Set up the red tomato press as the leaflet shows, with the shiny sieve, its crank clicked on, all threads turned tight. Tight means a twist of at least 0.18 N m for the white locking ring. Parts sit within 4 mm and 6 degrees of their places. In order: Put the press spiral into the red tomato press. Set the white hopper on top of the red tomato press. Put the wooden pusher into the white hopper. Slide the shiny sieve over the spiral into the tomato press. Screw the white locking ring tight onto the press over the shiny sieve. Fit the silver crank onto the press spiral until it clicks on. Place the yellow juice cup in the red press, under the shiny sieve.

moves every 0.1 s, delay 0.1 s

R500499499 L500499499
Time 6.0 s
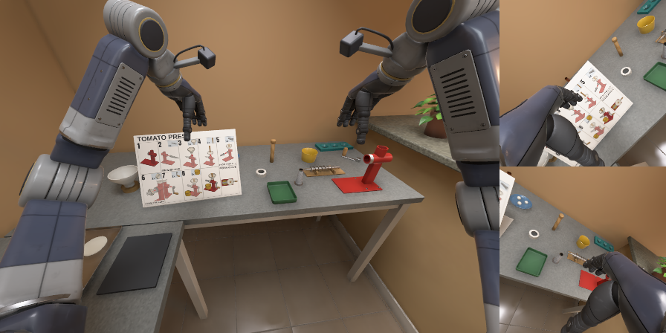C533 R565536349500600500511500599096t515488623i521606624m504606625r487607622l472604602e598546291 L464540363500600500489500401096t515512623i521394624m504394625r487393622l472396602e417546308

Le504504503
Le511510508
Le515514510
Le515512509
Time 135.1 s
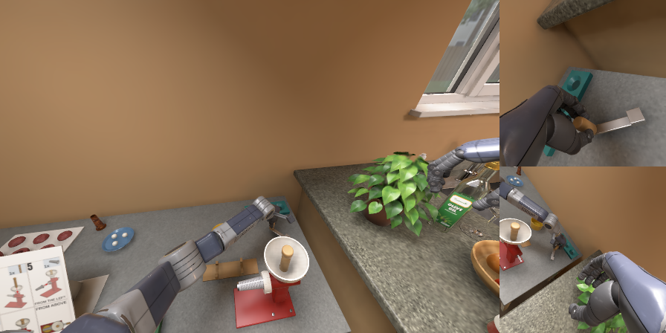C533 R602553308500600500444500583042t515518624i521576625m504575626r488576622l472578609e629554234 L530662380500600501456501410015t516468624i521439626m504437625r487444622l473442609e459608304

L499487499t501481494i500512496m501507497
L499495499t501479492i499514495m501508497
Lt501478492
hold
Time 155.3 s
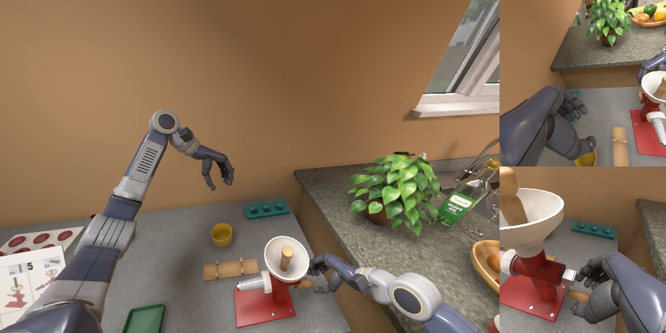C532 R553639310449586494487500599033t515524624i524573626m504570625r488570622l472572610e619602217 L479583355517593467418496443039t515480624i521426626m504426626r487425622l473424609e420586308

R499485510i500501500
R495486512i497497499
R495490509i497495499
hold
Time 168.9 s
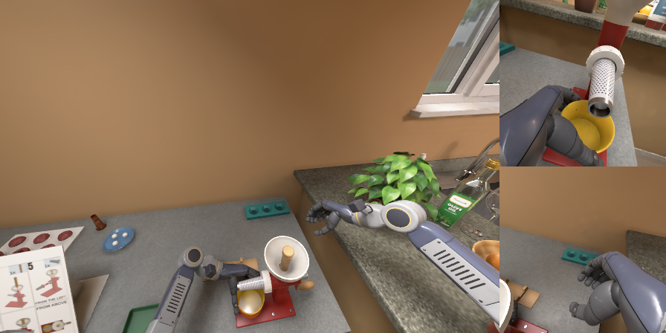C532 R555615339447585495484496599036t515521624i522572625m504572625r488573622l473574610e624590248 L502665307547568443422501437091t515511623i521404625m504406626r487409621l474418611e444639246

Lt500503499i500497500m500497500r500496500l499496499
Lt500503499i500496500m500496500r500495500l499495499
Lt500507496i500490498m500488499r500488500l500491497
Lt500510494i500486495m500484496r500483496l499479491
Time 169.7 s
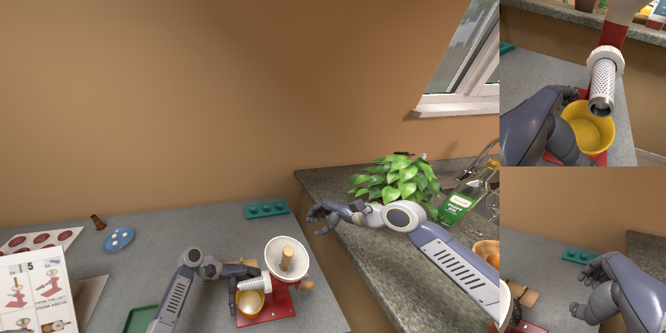C532 R555615339447585495484496599036t515521624i522572625m504572625r488573622l473574610e624590248 L502665307547567443422501437096t515520619i521387620m504387622r488386618l473394601e444639246

L487490515t500500501l500497498
L479485524t501500500
L474481529t499500500
L474478530l499496497
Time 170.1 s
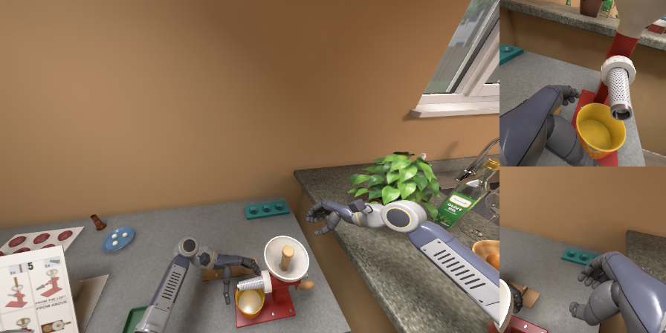C532 R555615339447585495484496599036t515521624i522572625m504572625r488573622l473574610e624590248 L493658318547568443422501437096t516519619i521387620m504387622r488386618l473392600e437637256

L475474529
L476472527t499500500
L478471525l499497498e480484530
L481473522
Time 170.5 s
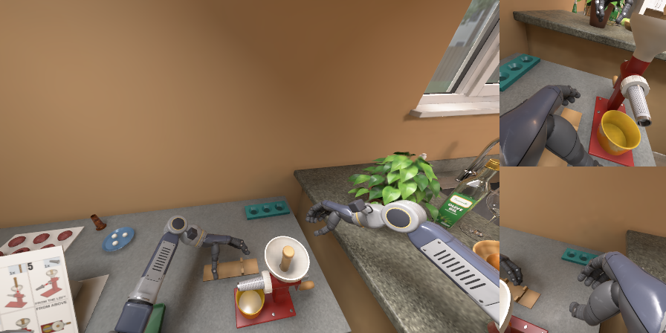C532 R555615339447585495484496599036t515521624i522572625m504572625r488573622l473574610e624590248 L485648329547567443422501437096t515519619i521387620m504387622r488386618l472391599e428631269

L483477519
L488484512
L494492505
hold
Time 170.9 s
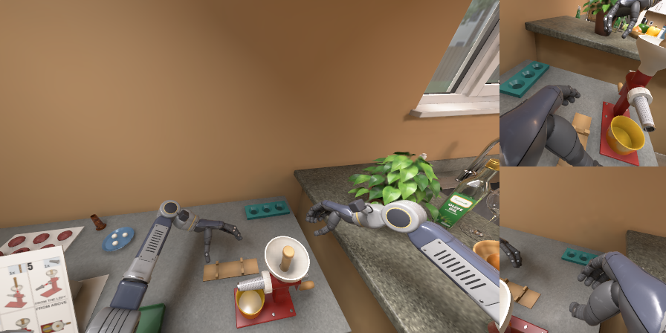C533 R555615338447585495484496599036t515521624i522572625m504572625r488573622l473574610e624590248 L480641335547567443422501437096t515519619i521387620m504387622r488386618l472389598e425627275

hold
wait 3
L499501499
hold
hold
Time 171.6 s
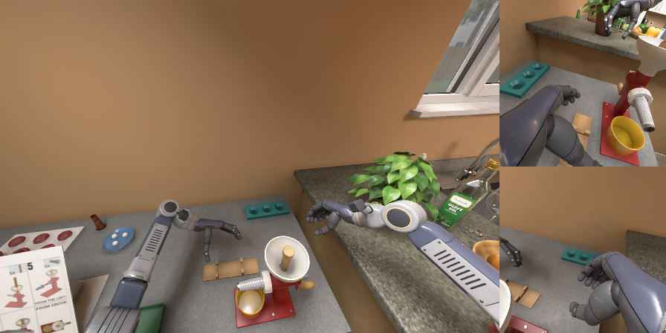C533 R555615338447585495484496599036t515521624i522572625m504572625r488573622l473574610e624590248 L479641335547567443422501437096t515519619i521387620m504387622r488386618l472389598e425627275

L500500498
hold
hold
hold
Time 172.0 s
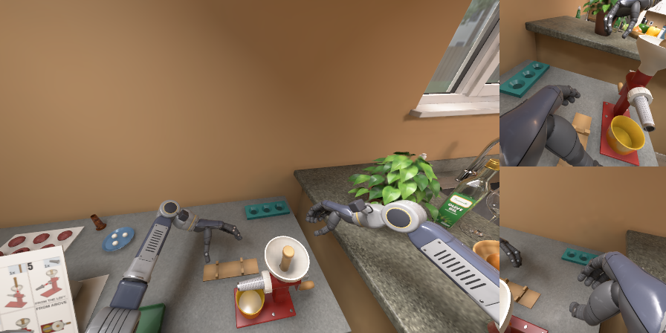C532 R555615338447585495484496599036t515521624i522572625m504572625r488573622l473574610e624590248 L480641335547567443422501437096t515519619i521387620m504387622r488386618l472389598e425627275

hold
hold
hold
hold
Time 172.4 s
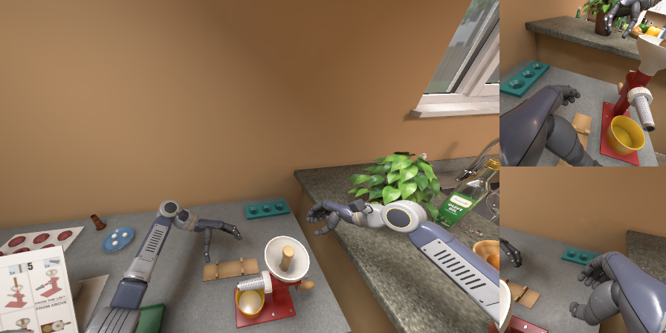C532 R555615338447585495484496599036t515521624i522572625m504572625r488573622l473574610e624590248 L480641335547567443422501437096t515519619i521387620m504387622r488386618l472389598e425627275

hold
hold
hold
hold
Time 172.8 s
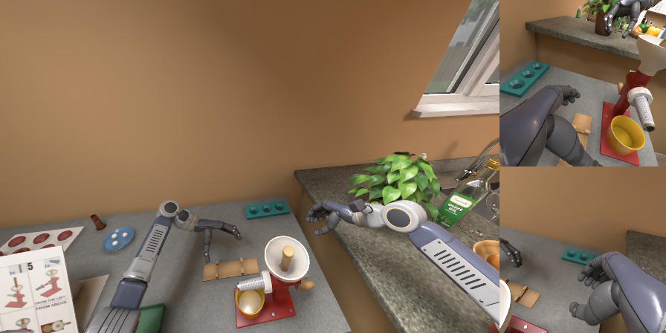C532 R555615338447585495484496599036t515521624i522572625m504572625r488573622l473574610e624590248 L480641335547567443422501437096t515519619i521387620m504387622r488386618l472389598e425627275

done
